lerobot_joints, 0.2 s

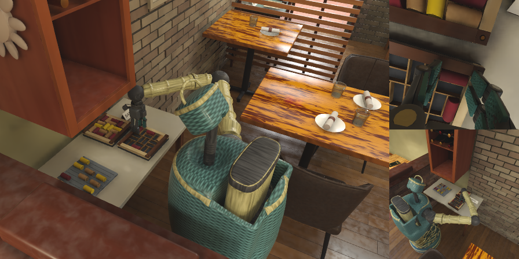R joints 102 58 83 118 -83 -91 54, 648 -251 51, 0 0 -100, 10 -100 0, 54. Torso joints 407. Base. Camera -338 755 1202, 40 -66 -64, -83 -55 5
{"j1.pos": 102.1, "j2.pos": 58.0, "j3.pos": 83.5, "j4.pos": 117.6, "j5.pos": -82.8, "j6.pos": -90.5, "j7.pos": 53.7, "grip.pos": 48, "t1.pos": 406.8, "forward.pos": 0.0, "left.pos": 0.0, "turn_left.pos": 0.0}

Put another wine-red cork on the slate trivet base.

{"j1.pos": 103.1, "j2.pos": 57.7, "j3.pos": 83.7, "j4.pos": 117.3, "j5.pos": -81.8, "j6.pos": -91.2, "j7.pos": 53.4, "grip.pos": 48, "t1.pos": 406.9, "forward.pos": 0.0, "left.pos": 0.0, "turn_left.pos": 0.0}
